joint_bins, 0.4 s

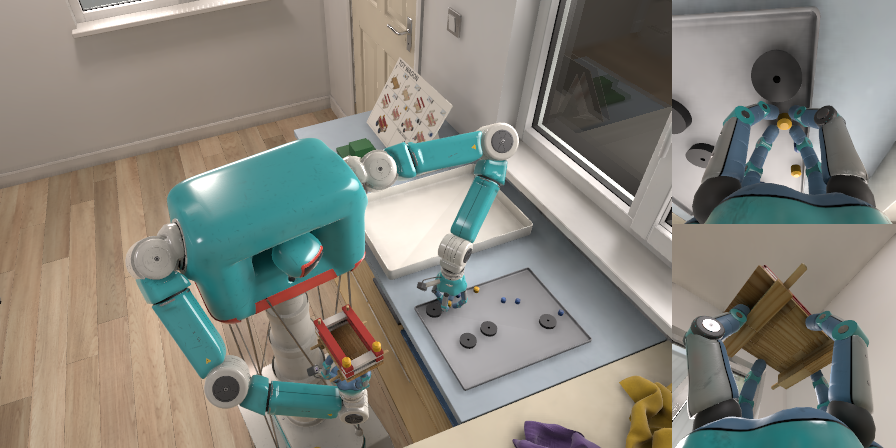R joints 43 1 -65 58 39 104 118, 384 0 303, -1 0 100, 100 0 1, 93, tips 0 -53 123, 39 0 123, 0 53 123, -41 0 124. L joints 47 92 -97 135 -128 50 -79, 220 403 17, 0 0 -100, -83 -56 0, 21, tips 0 16 123, 17 0 123, 0 -18 123, -18 0 123. Torso joints 473. Base. Camera 919 -254 1203, -66 31 -68, 48 88 -6

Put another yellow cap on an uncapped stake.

128 128 128 128 128 128 128 159 128 128 128 128 128 128 128 128 128 128 128 128 128 128 128 128 128 128 128 0 128 126 128 128 128 128 128 131 128 131 128 128 128 128 128 128
